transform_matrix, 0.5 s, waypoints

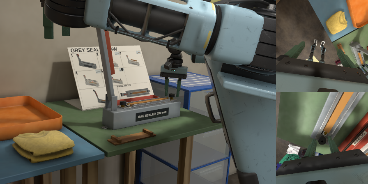R 210 -591 99, 2 0 -100, 100 -8 2, 38. L 496 20 380, 0 0 -100, 0 -100 0, 110. Base. Camera 177 868 441, 12 -97 -23, -99 -13 4
right matrix: 0.082 0.996 0.016 0.210 0.997 -0.082 0.003 -0.591 0.004 0.016 -1.000 0.099; gripper: 0.038
left matrix: 1.000 0.000 0.000 0.496 0.000 -1.000 0.001 0.020 0.000 -0.001 -1.000 0.380; gripper: 0.110
base: 0.000 0.000 0.000

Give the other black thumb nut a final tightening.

right matrix: 0.082 0.996 0.017 0.210 0.997 -0.082 0.002 -0.591 0.003 0.017 -1.000 0.100; gripper: 0.013
left matrix: 1.000 0.001 -0.001 0.496 0.001 -1.000 0.000 0.020 -0.001 0.000 -1.000 0.380
